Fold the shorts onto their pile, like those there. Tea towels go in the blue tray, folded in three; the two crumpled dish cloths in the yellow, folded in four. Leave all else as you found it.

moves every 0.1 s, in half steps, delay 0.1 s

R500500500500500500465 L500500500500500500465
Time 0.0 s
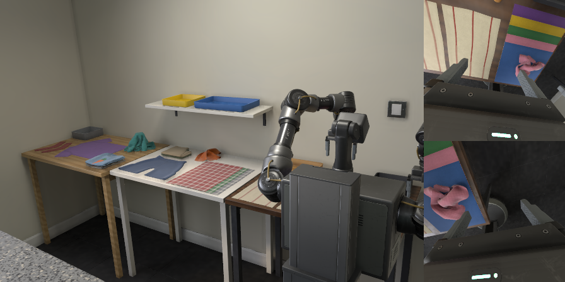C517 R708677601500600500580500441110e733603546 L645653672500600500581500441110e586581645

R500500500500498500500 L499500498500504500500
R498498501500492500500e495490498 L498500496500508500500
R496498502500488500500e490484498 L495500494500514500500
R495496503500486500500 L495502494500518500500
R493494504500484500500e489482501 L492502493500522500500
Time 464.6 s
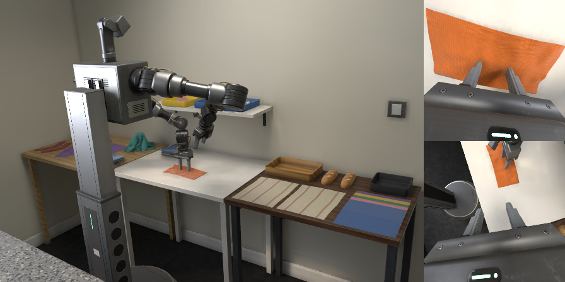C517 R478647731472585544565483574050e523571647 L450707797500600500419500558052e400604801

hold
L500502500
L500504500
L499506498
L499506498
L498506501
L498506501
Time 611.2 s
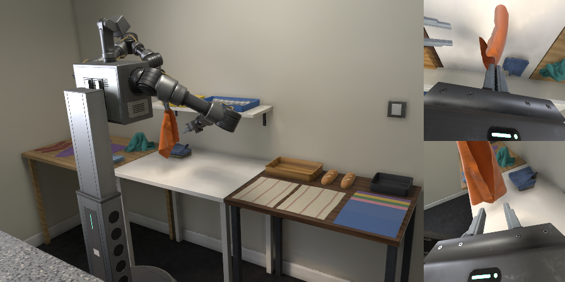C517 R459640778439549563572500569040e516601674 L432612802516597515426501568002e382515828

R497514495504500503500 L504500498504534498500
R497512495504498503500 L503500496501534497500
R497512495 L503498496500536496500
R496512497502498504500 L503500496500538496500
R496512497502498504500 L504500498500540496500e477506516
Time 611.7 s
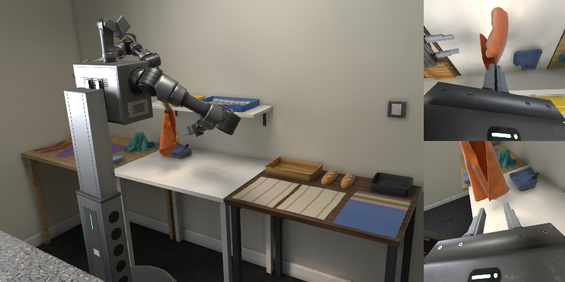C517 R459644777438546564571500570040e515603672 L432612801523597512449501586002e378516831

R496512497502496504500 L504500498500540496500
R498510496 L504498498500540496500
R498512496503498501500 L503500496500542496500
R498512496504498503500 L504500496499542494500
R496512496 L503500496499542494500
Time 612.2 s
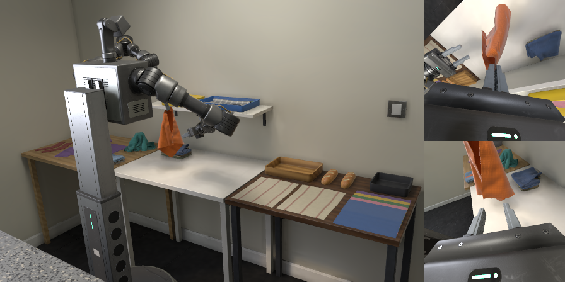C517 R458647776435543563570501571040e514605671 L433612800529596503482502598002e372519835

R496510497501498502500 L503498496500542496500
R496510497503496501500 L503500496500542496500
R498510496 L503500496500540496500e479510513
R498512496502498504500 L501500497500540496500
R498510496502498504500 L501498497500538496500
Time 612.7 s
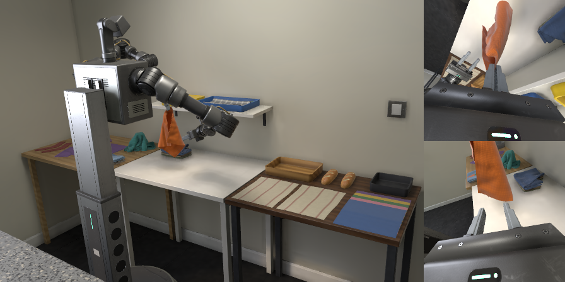C517 R458649775433541562568500573040e513606671 L434612800532594492517502598002e367523839

R496510497 L501500497500536496500
R499508498 L501500497500534496500
R497508499501498502500 L501500497498532496500
R499506498 L501500497499530498500
R497506499503498501500 L501500497501528497500
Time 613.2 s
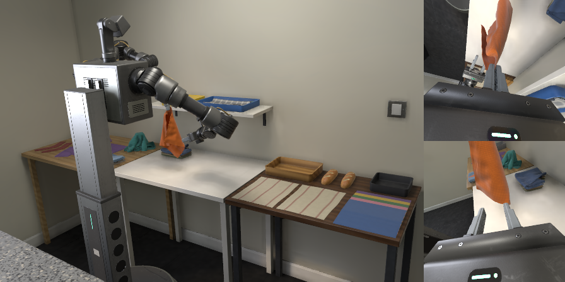C517 R457652775432539562567501574040e512607671 L434612799532593482546501589002e363525841

R499506498 L499500498501524497500
R499506498501498502500 L500500500501522497500e497496499
R499504498e504496503 L500500500499518498500
R499504498 L502498499499514498500
L499500498
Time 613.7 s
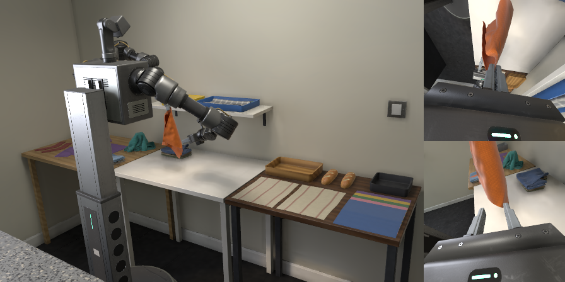C517 R457653774430538561566501575040e511608672 L435612799529593476563500577002e362525842

hold
hold
hold
hold
hold
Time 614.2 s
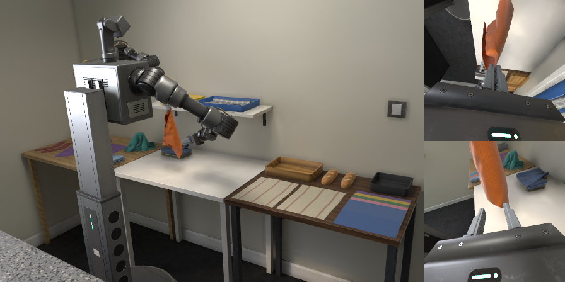C517 R457654774430538561566501575040e512608671 L435612799529593475566500575002e362525842

hold
hold
hold
hold
hold
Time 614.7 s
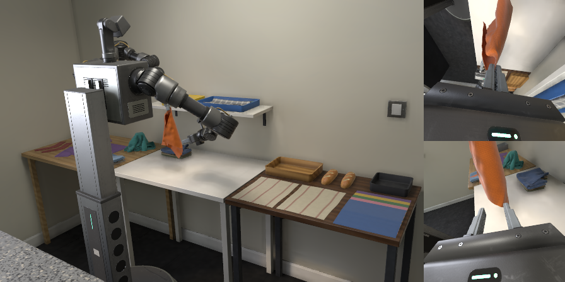C517 R457654774430538561566501575040e512608671 L435612799529593475566500576002e362525842

hold
hold
hold
hold
hold
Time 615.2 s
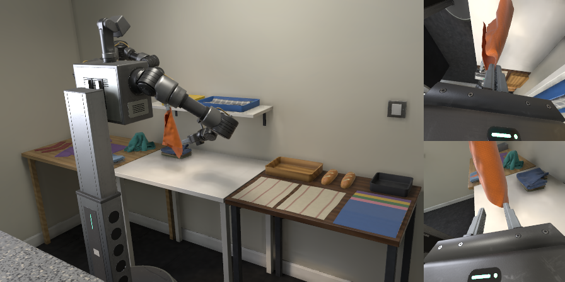C517 R457654774430538561566501575040e512608671 L435612799529593475566500576002e362525842

hold
hold
hold
hold
L500500500500502504500
L500500500497502508500
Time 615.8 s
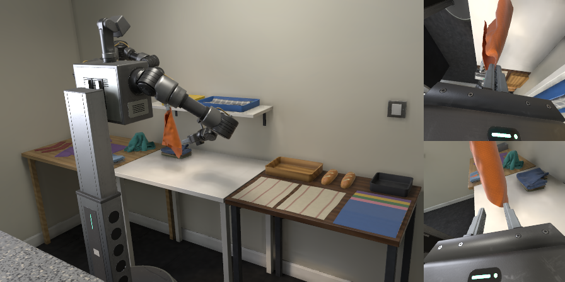C517 R457654774430538561566501575040e512608671 L434612799529593475566500575002e362525842

L501500502494502514500
L501500502493502517500
L501500502492502520500
L501500502491504522500
L501500502491504522500
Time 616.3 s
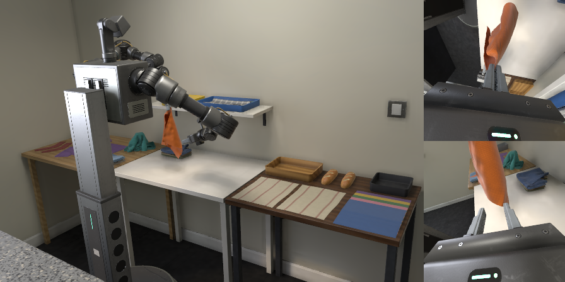C517 R457654774430538561566501575040e512608671 L435612799516594470566513574002e367525840

L503500501490504525500
L500500500492502524500
L501498502491502522500
L501498502492502520500
L501500502494502519500
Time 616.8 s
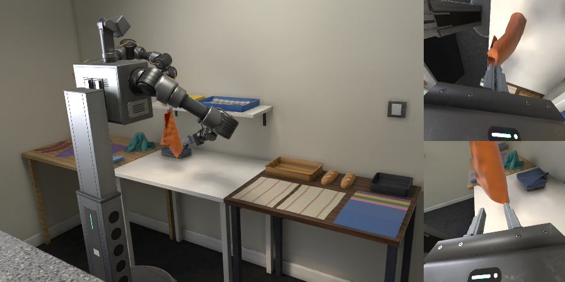C517 R457654774430538561566501575040e512608671 L435612799496593462564531570002e377524835

L500500500494502514500
L500498500495502512500
hold
hold
hold
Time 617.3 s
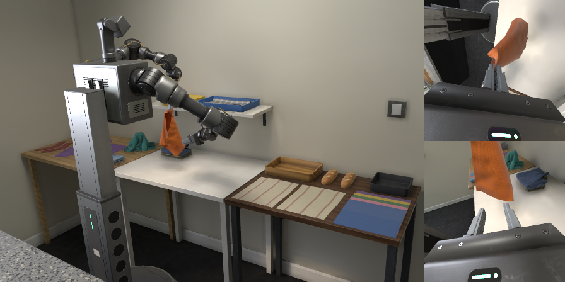C517 R457654774430538561566501575040e512608671 L435612800487590459561540568002e384524831

hold
hold
hold
hold
hold
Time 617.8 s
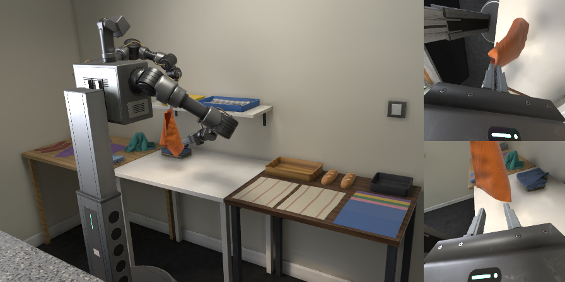C517 R457654774430538561566501575040e512608671 L435612800487590459561540568002e384524831

hold
hold
hold
hold
hold
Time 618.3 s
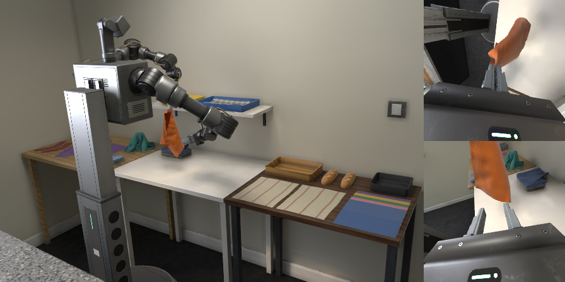C517 R457654774430538561566501575040e512608671 L435612800487590459561540568002e384524831

hold
hold
hold
hold
hold
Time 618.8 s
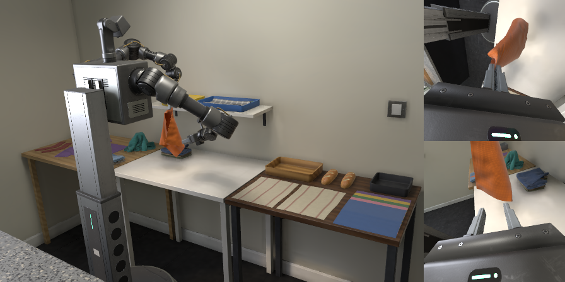C517 R457654774430538561566501575040e512608671 L435612800487590459561540568002e384524831

hold
R498498501500502500496 L500500500500494500500
R498496501500504500500 L500500500500488500500
R498496501500506500500 L497500499500482500500
R498496501500508500500 L498500501500478500500
R496496502499508498500 L498500501500474500500
R496494502499508498500 L500500500500472500500
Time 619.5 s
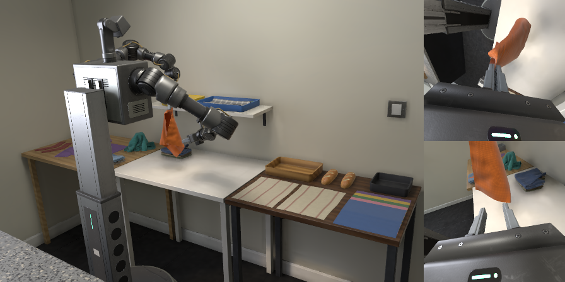C517 R457653774433538564569501573036e511608670 L435612799491590458553540574002e380526833

R499494503500510500500 L499500498500468500500
R499494503500512500500 L500500500500466500500
R498494501502512499500 L500500500499466498500
R496494502501512497500 L500500500499466498500
R496496502499512498500 L497500499500464500500
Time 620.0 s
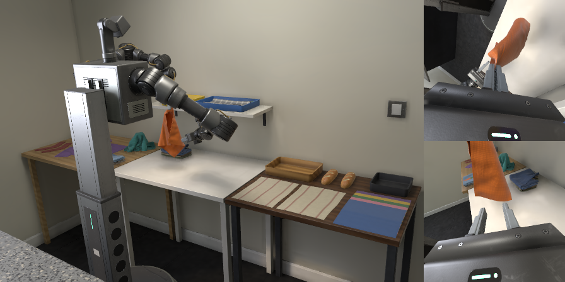C517 R456652775439538569575500566036e510609667 L435612800503590457532540586002e373530839

R498494505500512500500 L500498500500464500500
R497498504500510500500 L500500500500466500500
R497498504500510500500 L500500500498468501500
R496500504500510500500 L500500500498468501500
R496500506500510500500 L500498500500468500500e478504509
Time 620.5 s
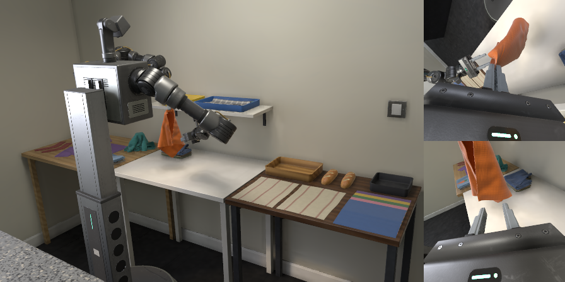C517 R456651776446539574581500559036e509611664 L435612800515590459506540591002e365534843

R495500507500510500500 L500500500502468499500
R495500507499510498500 L500500500500466500500
R495500507497510499500 L502500499499464498500
R496500509498510501500 L500498500499464498500
R496500509500510500500 L500500500500466500500
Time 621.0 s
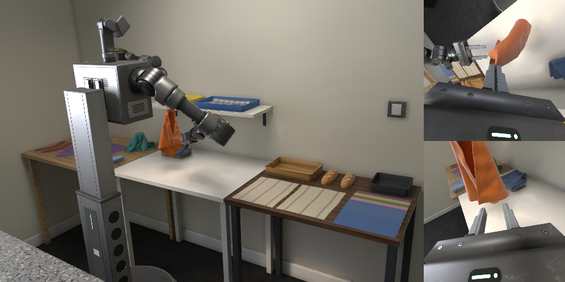C517 R455651778452540578585500552036e507613664 L435612800526590465479541589002e360536845

R494500510500510500500 L500500500500466500500
R494500510499510498500 L499500498500468500500
R496500509499510498500 L499500498500470500500
R495500507500510500500 L500500500500472500500
R496500506500508500500 L498500501500476500500e501492497
